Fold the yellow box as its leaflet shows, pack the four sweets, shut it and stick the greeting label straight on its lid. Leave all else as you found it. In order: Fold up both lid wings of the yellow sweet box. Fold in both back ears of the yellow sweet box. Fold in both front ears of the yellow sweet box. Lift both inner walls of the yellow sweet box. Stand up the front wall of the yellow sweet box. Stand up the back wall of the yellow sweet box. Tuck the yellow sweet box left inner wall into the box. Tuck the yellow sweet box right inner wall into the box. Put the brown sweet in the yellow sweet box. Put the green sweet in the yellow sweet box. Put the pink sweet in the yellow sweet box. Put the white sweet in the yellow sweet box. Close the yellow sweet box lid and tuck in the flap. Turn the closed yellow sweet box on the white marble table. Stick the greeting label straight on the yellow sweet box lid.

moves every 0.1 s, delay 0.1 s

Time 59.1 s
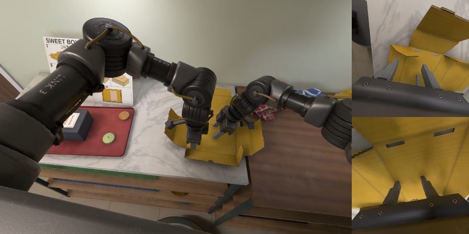C552 R541667354466594506484500401053e600582305 L515650333505599511514488598060e458556340 E511553

L521519470e530514489
L524529470e532523486
L520534481
L514531495
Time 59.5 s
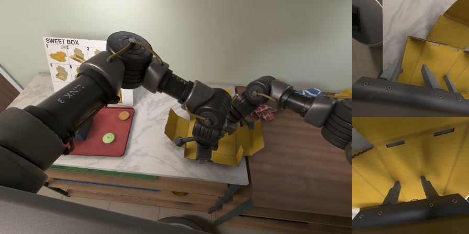C552 R541667354466594506484500401053e600582305 L524658321505599511514488598060e469561336 E511553

L507518511
L504503519
L503490523
L503486521499500500460
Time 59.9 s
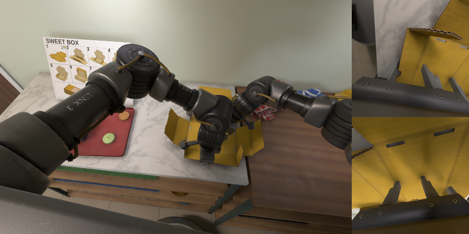C552 R541667354466594506484500401053e600582305 L527664324505599511514488598061e473567334 E511553

L502488517497500500460
L501494510494500501460
L500498506495500501460
L500500504497499501467
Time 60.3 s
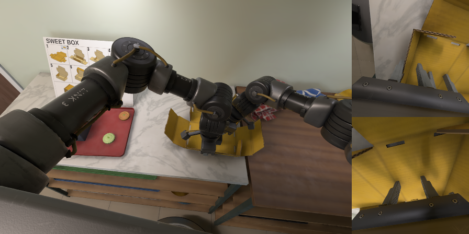C552 R541667354466594506484500401053e600582306 L527660328504600506515494599025e471564335 E511553

hold
hold
hold
L499502500499499500500
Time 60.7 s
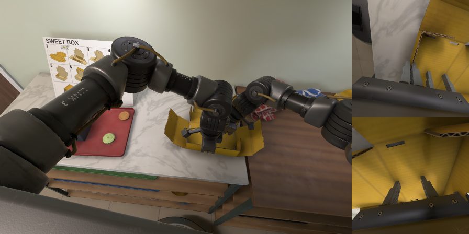C552 R541667354466594506484500401054e600582305 L528659329504600505515494599003e471564335 E511553

hold
hold
R510491499499500498500 L499502501498500500500
R522474500499501495540 L499502502498501500500
R532459505500502493540 L499502501499501500500
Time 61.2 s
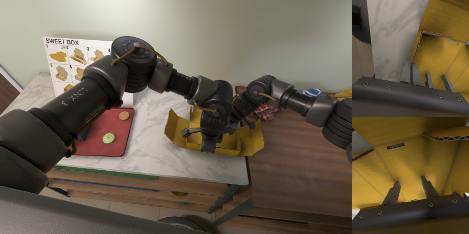C552 R543665353468595505484499401054e601582305 L528659329504600505517494598002e471563335 E511553

R535458508499501491537 L499503501
R536465514499501487500e497462511 L499504500
R536475519498500483500e483459516 L499506500
R535487522498500481500e473462517 L499508500
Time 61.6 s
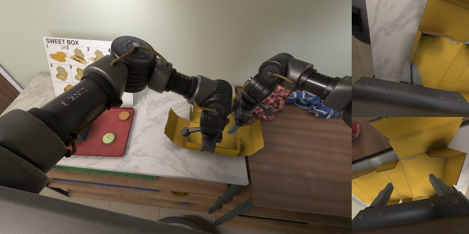C552 R556651357481598505482501402095e605570307 L528659330504600505517494598002e471563335 E511553

R533498522499500483500e470469517 L499510500
R522515516499500489500e474490511
R511529509500500495500e482507507
R503534502e491519502
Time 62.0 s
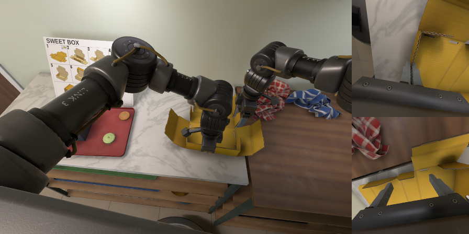C552 R567652364500600503482503402095e595559313 L528659330505600506517493598002e472563335 E511553

R501530499
R499516494
R498503489500500500495
R498489486501500499500
